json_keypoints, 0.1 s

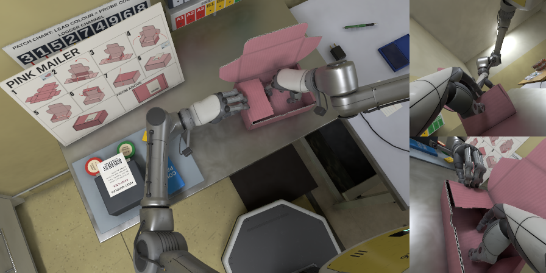R 552 -70 18, 1 0 -100, 73 68 0, 30, tips 13 17 134, 16 80 135, 7 47 79, -11 43 71. L 548 72 66, 1 -84 -55, 1 55 -84, 17, tips 16 -36 135, 26 -70 137, 7 -69 135, -11 -67 132. Base. Camera 260 298 975, 26 -10 -96, -37 -93 0
{"right": {"points": [550.6, -69.3, 138.2, 533.5, -86.7, 18.1, 570.1, -52.9, 18.3], "thumb": [13.2, 17.5, 133.7], "index": [16.5, 79.7, 134.8], "middle": [6.5, 47.3, 78.6], "ring": [-10.6, 43.5, 70.6]}, "left": {"points": [546.6, 172.0, 131.4, 547.9, 81.7, 50.1, 547.4, 61.5, 81.1], "thumb": [16.1, -35.9, 134.5], "index": [25.8, -69.7, 136.6], "middle": [6.6, -68.5, 135.1], "ring": [-11.4, -66.9, 131.7]}, "base": [0.0, 0.0, 0.000]}

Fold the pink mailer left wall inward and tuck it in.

{"right": {"points": [550.4, -70.5, 127.3, 532.3, -87.6, 7.3, 569.0, -54.0, 7.3], "thumb": [13.1, 20.1, 133.8], "index": [16.6, 82.9, 135.5], "middle": [6.5, 47.3, 78.8], "ring": [-10.6, 43.5, 70.7]}, "left": {"points": [547.5, 163.4, 118.0, 547.3, 71.5, 40.0, 547.3, 59.1, 57.6], "thumb": [16.1, -35.8, 133.8], "index": [23.8, -56.6, 132.7], "middle": [5.7, -58.7, 135.1], "ring": [-11.4, -63.9, 130.7]}, "base": [0.0, -0.1, 0.000]}
